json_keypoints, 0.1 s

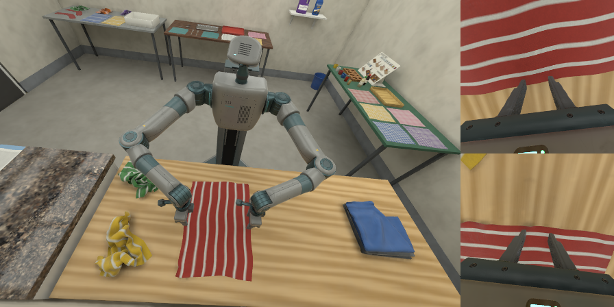R 658 -201 850, 0 0 -100, -100 0 0, 54. L 644 125 849, -1 0 -100, -100 0 1, 54. Base. Camera 941 -53 1752, -63 4 -77, -6 99 11
{"right": {"points": [657.5, -201.2, 970.0, 694.5, -200.9, 850.0, 620.7, -200.9, 850.0]}, "left": {"points": [644.5, 124.9, 968.7, 607.1, 124.8, 848.9, 680.7, 124.7, 848.5]}, "base": [0.0, 0.0, 0.000]}

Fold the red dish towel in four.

{"right": {"points": [659.4, -201.9, 952.9, 696.8, -201.7, 833.0, 623.0, -201.7, 832.8]}, "left": {"points": [642.9, 128.0, 950.7, 605.6, 127.9, 830.8, 679.2, 127.8, 830.5]}, "base": [0.2, 0.0, 0.000]}
